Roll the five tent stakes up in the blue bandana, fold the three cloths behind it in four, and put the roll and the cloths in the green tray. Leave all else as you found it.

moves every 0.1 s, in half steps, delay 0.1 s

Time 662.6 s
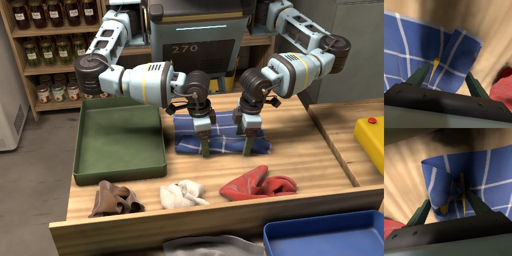C538 R503701488510599501486500599086e423644504 L534699488490599499513500401085e604645532

hold
R500500498500500500497 L500500500500500500497
hold
R500500500500500500497 L500500500500500500497
hold
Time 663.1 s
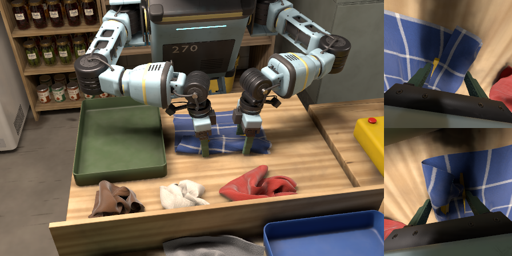C538 R503701487510600501486500599080e423644504 L534699488490599498513500401079e604645532

R500500500500500500497 L500500500500500500497
hold
R500500498500500500496 L500500500500500500497
hold
hold
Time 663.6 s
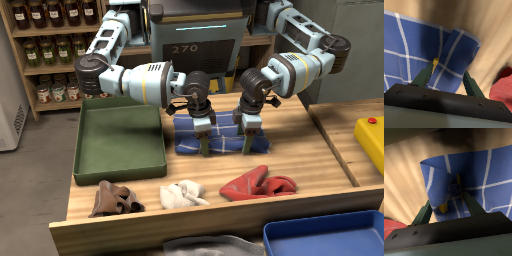C538 R503701487510600501486500599071e423644504 L534699488490599498513500401070e604645532

R500500500500500500497 L500500500500500500497
hold
R500500500500500500497 L500500500500500500497
hold
L500500500500498500497
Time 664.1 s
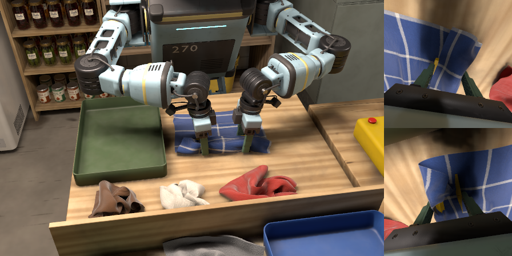C538 R503701487510600501486500599065e423644504 L534699488490599498513500401064e604645532

hold
L500500500500500500500
R500500498500500500497 L500500500500500500497
hold
R500500498500500500497 L500500500500500500497
